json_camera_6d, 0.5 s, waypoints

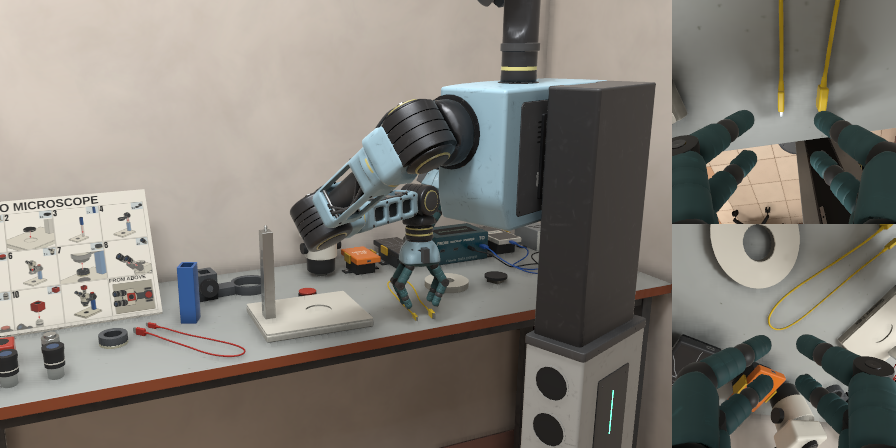R 221 -7 1802, -35 94 1, -37 -12 -92, 18, tips 18 -17 131, 19 17 131, -19 17 131, -19 -17 131. L 183 164 1554, 3 98 18, 98 -6 20, 45, tips 19 31 131, 19 -31 131, -19 -31 131, -19 30 131. Base. Camera 607, -1 -97 -25
{"right": {"position": [0.221, -0.007, 1.802], "rotation": [0.863, 0.328, -0.385, -0.365, -0.124, -0.923], "gripper": 0.018, "thumb": [0.018, -0.017, 0.131], "index": [0.019, 0.017, 0.131], "middle": [-0.019, 0.017, 0.131], "ring": [-0.019, -0.017, 0.131]}, "left": {"position": [0.183, 0.164, 1.554], "rotation": [-0.209, -0.173, 0.963, 0.978, -0.062, 0.201], "gripper": 0.045, "thumb": [0.019, 0.031, 0.131], "index": [0.019, -0.031, 0.131], "middle": [-0.019, -0.031, 0.131], "ring": [-0.019, 0.030, 0.131]}, "base": [0.000, 0.000, 0.000]}

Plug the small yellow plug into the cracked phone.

{"right": {"position": [0.221, -0.007, 1.802], "rotation": [0.863, 0.328, -0.385, -0.365, -0.124, -0.923], "gripper": 0.018, "thumb": [0.018, -0.017, 0.131], "index": [0.019, 0.017, 0.131], "middle": [-0.019, 0.018, 0.131], "ring": [-0.019, -0.018, 0.131]}, "left": {"position": [0.180, 0.182, 1.552], "rotation": [-0.204, -0.173, 0.964, 0.979, -0.061, 0.197], "gripper": 0.032, "thumb": [0.019, 0.023, 0.131], "index": [0.019, -0.023, 0.131], "middle": [-0.019, -0.024, 0.131], "ring": [-0.019, 0.024, 0.131]}, "base": [0.000, 0.000, 0.000]}
